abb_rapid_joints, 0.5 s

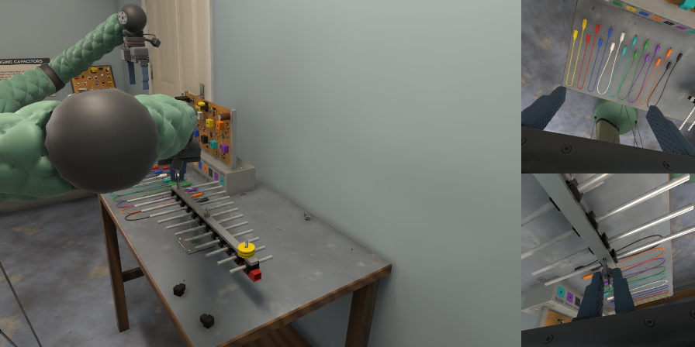R joints 106 22 -103 112 -71 53 -18, 623 168 166, -9 43 -90, -98 -20 0, 14. L joints 129 88 -97 123 109 -116 67, 492 536 367, 0 0 -100, 47 -88 0, 110. Torso joints 550. Camera 675 -833 577, 17 91 -38, 98 -17 3
T_ROB_R: MoveAbsJ [105.7,22.4,-102.9,111.7,-71.0,53.3,-18.2], vmax, fine, tool0;
T_ROB_R: g_MoveTo 13.8;
T_ROB_L: MoveAbsJ [129.5,88.0,-97.1,122.6,109.3,-116.0,66.7], vmax, fine, tool0;
T_ROB_L: g_MoveTo 110.0;
Set_torso [550.4];

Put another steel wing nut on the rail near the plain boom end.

T_ROB_R: MoveAbsJ [104.5,21.4,-102.3,110.5,-70.5,53.8,-21.3], vmax, fine, tool0;
T_ROB_R: g_MoveTo 0.3;
